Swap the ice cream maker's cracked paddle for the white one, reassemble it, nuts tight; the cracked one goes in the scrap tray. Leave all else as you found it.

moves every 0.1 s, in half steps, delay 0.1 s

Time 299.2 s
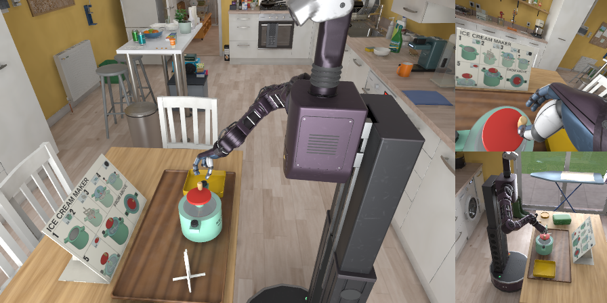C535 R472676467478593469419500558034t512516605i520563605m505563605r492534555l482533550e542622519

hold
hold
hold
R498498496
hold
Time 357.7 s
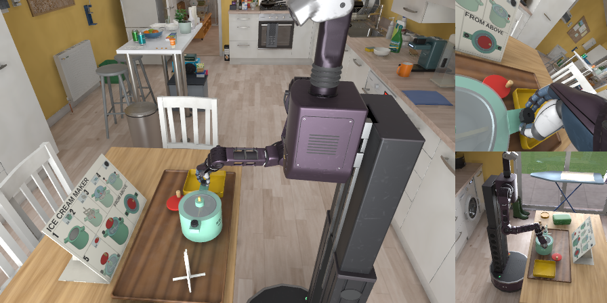C535 R471702487500600501436500577026t512520604i520559605m505558605r492534555l482533550e554661478

Rt500499500i500496500m500495500
R498500499500498500500t501500500i500501500m500499500
R498500499500494500500t501507499i499499500m500498499
R500500497500480500500t501514497i499496499m500496498r500500498l500500498
R501500498500460500500t501515496i499495499m500495498
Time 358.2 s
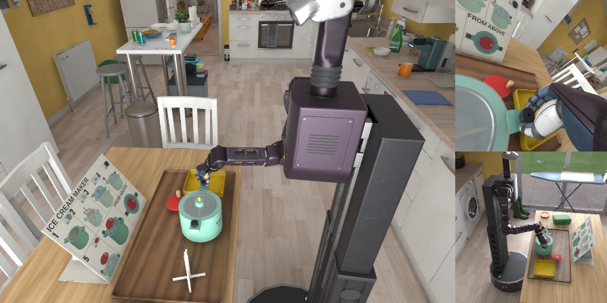C535 R471702487500600501434500575022t512521605i520557605m505555605r492534555l482533550e554661479

R498500499500432500500t501510497i500496499r500500497l501500498e527460580
R498500499500408500500l501501498
R498500499498394499500t500511497i500495499r500500498
R500500497498390499500t500513497m500494498r500500498l500500498
R501500496498394499500t500514496i499494498r500500498l500500498
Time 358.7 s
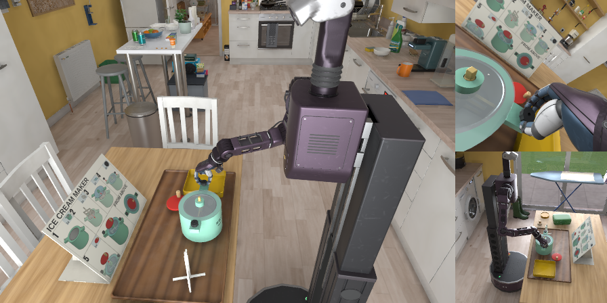C535 R471702487500600501401500515020t513523604i520556605m505555605r492534552l483534546e559650498

R501500496497398500500r500500498
R501500498497406500500r500500498l500500498
R502498501498412499500t503514496r500501498
R500498500501412498500
R501498498498402499500
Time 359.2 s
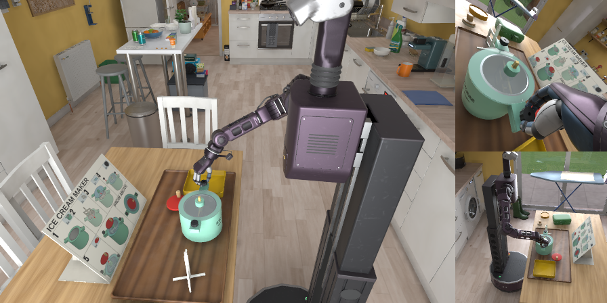C535 R471702488500600501422501437020t513524604i520557605m506555605r492534549l482534544e548631515

R501500496497392500500t500512496i499493498m499493497r500501499l500501499
R501500496497388500500
R501496496500398500500e415498470
R500492497501418498500e425482481
R501490498501444498500t501513497r499501499l500501500e444478489
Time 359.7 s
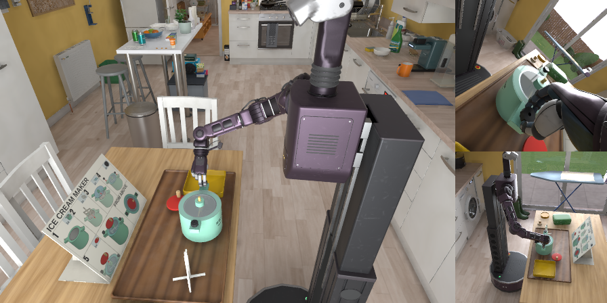C535 R471702487500600500498500400020t512523604i520556605m505555605r492535548l482534543e531633509

R501494498500472500500
R501496498500490500500
hold
hold
hold
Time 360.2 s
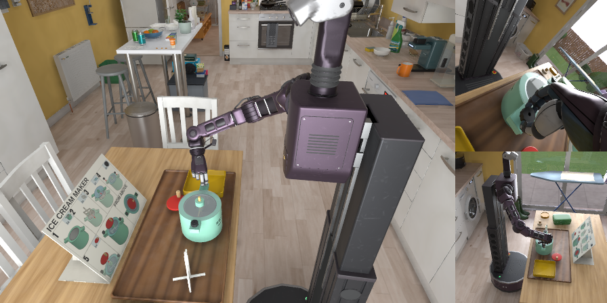C535 R471701487500600500517500401020t512523604i520556605m505555605r491536547l482535543e524630508

hold
hold
R504500498
hold
R503498500
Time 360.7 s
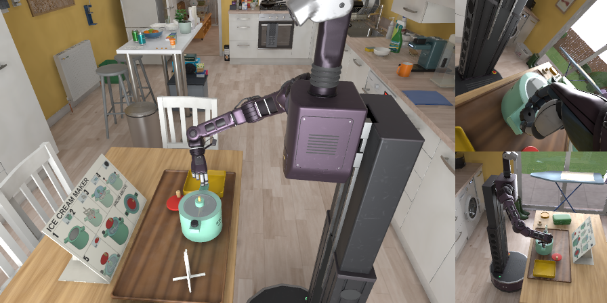C535 R471701487500600500517500401020t512523604i520556605m505555605r491536547l482535543e524630508

hold
hold
R503480500
R504460498t500512497i499494499e510476522
R504446498502508501500e518468531
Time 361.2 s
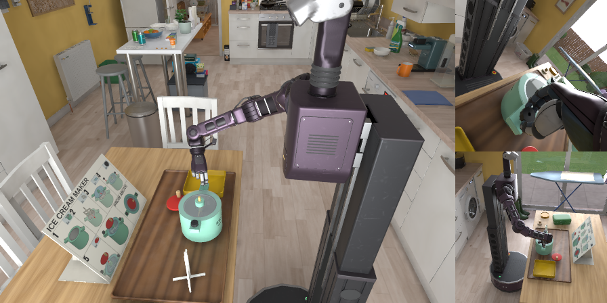C535 R471699488500600500517500401020t512523604i520556605m505555605r491536547l482535543e524630508

R505444497500518500500t500511497m501494498
R511452496500542500500
R518464497500562500500
R523474498499578502500t501511497i500495499
R525478498499586502500m499495498
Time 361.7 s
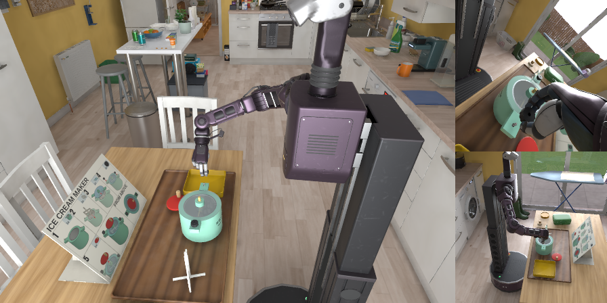C535 R474688488500600501484501401020t512523604i520556605m506555605r491536547l482535543e534622517

R525482498500590500500
R524482497500590500500
R522482495499584502500
R522482495499580502500
R522488495497578500500e546496502
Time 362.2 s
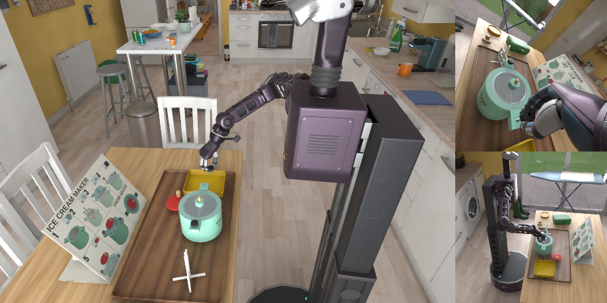C535 R480683488500600501421501438020t512523604i520556605m505555605r491536547l482535543e551612524

R519494495497578500500e544516495
R520502498499578502500
R517508499502574501500
R514518499502570501500
R514528499502564501500
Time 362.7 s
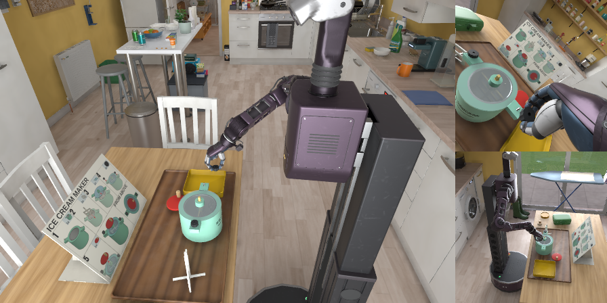C535 R485683487500600500400500498020t512523604i520556605m505555605r491536547l482535543e560614523

R511538499500556500500
R511548499500548500500
R510558498501542498500
R510568498501536498500
R508578496501530498500
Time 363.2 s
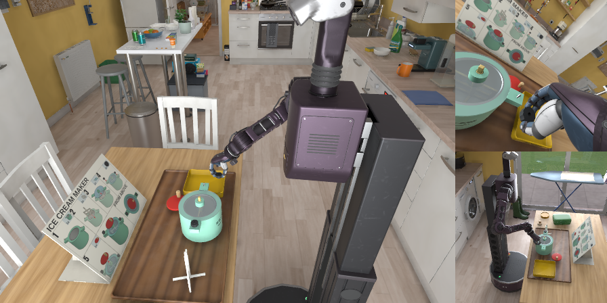C535 R488694487500600500409500541020t512523604i520556605m505555605r491536547l482535543e563630516

R507586498503524500500
R504594498502518501500
R503600500502512501500e498548456
R501596498500506500500t502510497i499494498
R500588497
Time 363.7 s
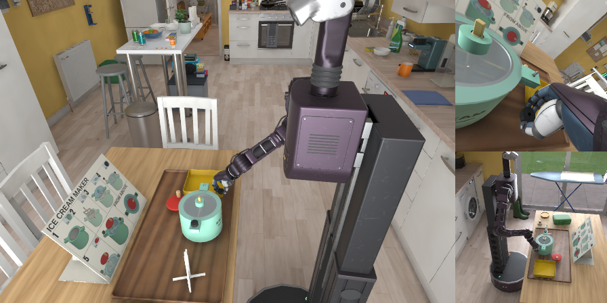C535 R489718487500600500417500555020t512523604i520556605m505555605r491536547l482535543e565645503

R500566497
R501548498
R500526500
hold
hold
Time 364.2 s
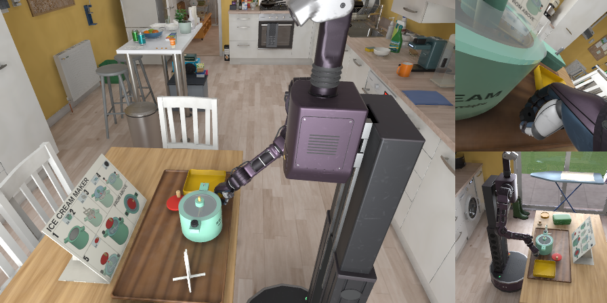C535 R489731487500600500417500556020t512523604i520556605m505555605r491536547l482535543e563651496

hold
hold
hold
R498500499
hold
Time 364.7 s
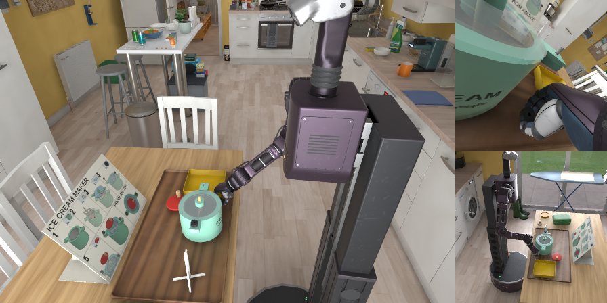C535 R489731487500600500417500556020t512523604i520556605m505555605r491536547l482535543e563651496

hold
R498498499
Re506506490
Re521518468
R500500497e533530449
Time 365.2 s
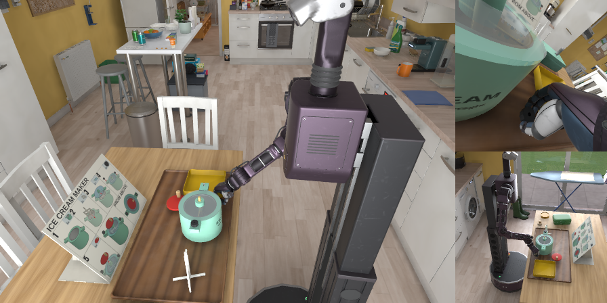C535 R489731487500600500417500556020t512523604i520556605m505555605r491536547l482535543e563652495

Re534532437
Re530532431
Re524530428
Re519528425
Re510526422
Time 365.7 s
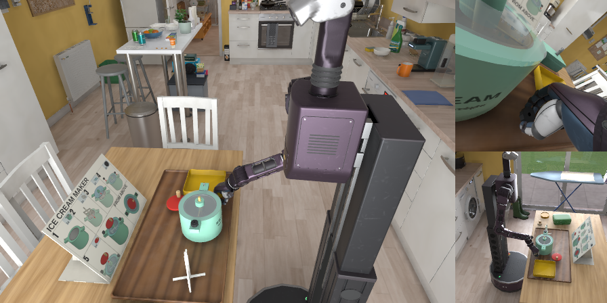C535 R489731487500600500417500555020t512523604i520556605m505555605r491536547l482535543e570659480

Re505522426
R501502498
Re499504476
hold
hold
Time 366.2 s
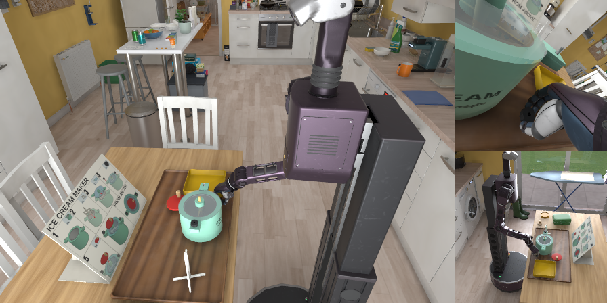C535 R489731487500600500417500556020t512523604i520556605m505555605r491536547l482535543e571663467

hold
R498510499
R498522499t500510498i498494499m501496499
R498528499
R498522499
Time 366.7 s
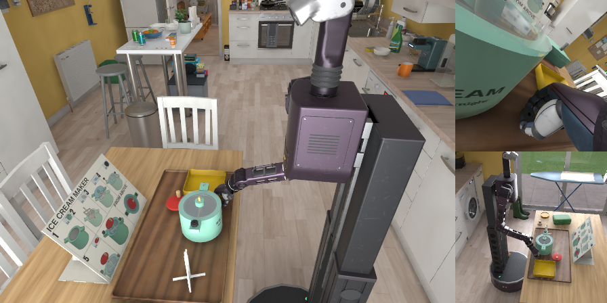C535 R489734487500600500417500556020t512523604i519556605m505555605r491536547l482535543e570664466

R500512497
R500504497
R500502497498500499500
hold
hold
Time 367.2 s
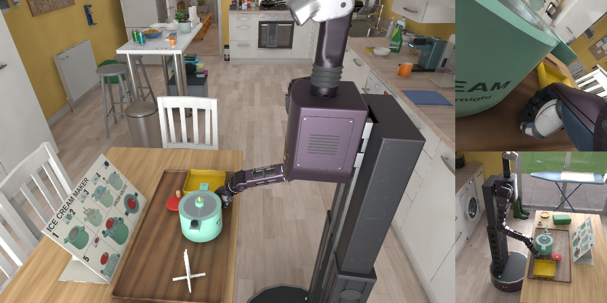C535 R489736487500600500417500555020t512523604i519556605m506555605r491536547l482535543e569664465

hold
Rt501506498i500497499m500498499
Rt500501500i500500501m500499500
Rt500498500i500502500m500502500
Rt500496500i500504500m500504500
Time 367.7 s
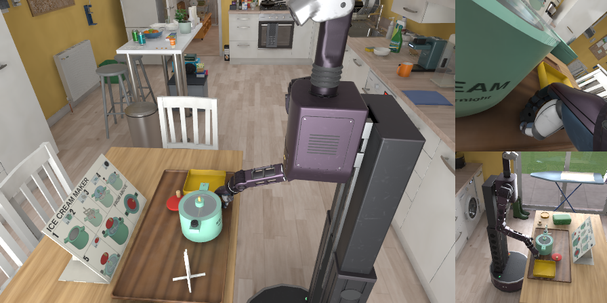C535 R489736487500600500417500555022t511522604i519557606m506555605r491536547l482535543e569664465

Rt500493500i500507499m500508500r500500501l500500501
R498496499t501494500i500506500m500507500r501497503l501498504
R498480499t501497500r500498505l500499503
R500460500i501501500r500499503l501498504
R500436500r500500502l500500503
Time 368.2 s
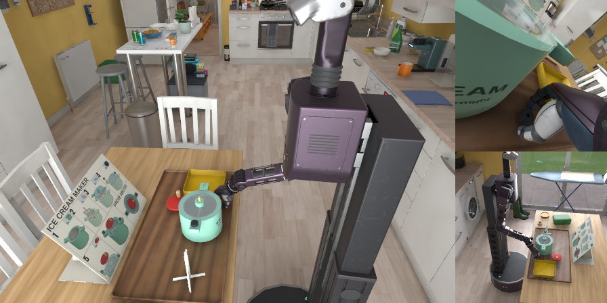C535 R489734487500600499417500556036t512515604i519564605m506564605r492534551l482534546e569664466

R501418498r500500502
R498404496l500500501
R497398495r500500502l500500501
R493398489501498498500r500500502
R493406481e500496518
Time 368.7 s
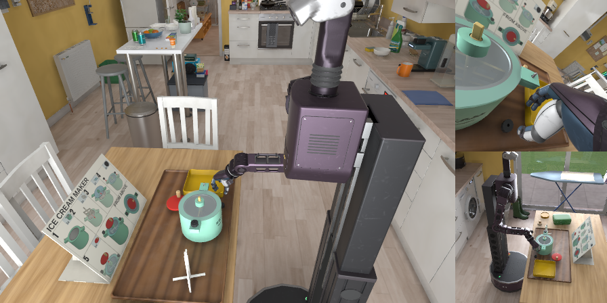C535 R489711487500600500417500555036t512515604i520564605m506564605r492534554l482534549e575662469

R488418471500496500500r500500502
R484430460500494500500r500500501
R477442449500492500500
R474452441500492500500
R470466433500490500500e461520441
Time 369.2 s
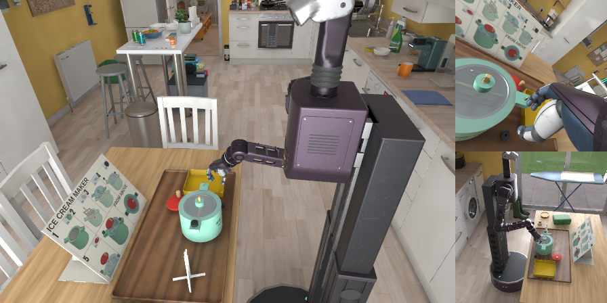C535 R485693478500600500414500552036t512515604i520564605m506564605r492534555l482534549e572662470

R468478423500490500500e459526381
R464488412500488500500e458518376
R461498404500488500500
R457506401500486500500e464502456
R457510401500486500500e463502479
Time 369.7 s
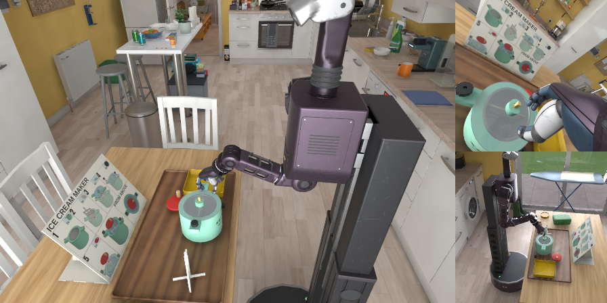C535 R476689457500600500410500543036t512515604i520564605m506564605r492534555l482534549e562666449

R459510400500486500500e459500489
R459510403500486500500e457500492
R466514416500488500500e460498498
R473518436500490500500e466500506
R485520462e482500509
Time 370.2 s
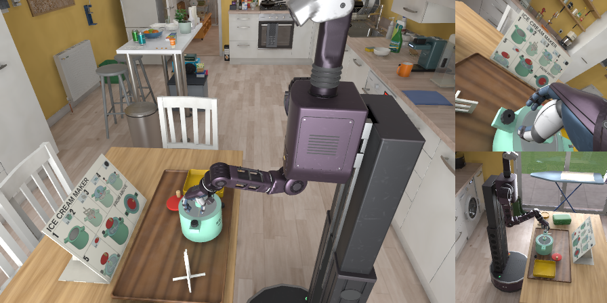C535 R466692435500600501405500533036t512515604i520564605m506564605r492534555l482534549e552666445

R494522482e496500505
R500514494497498500500
hold
hold
hold
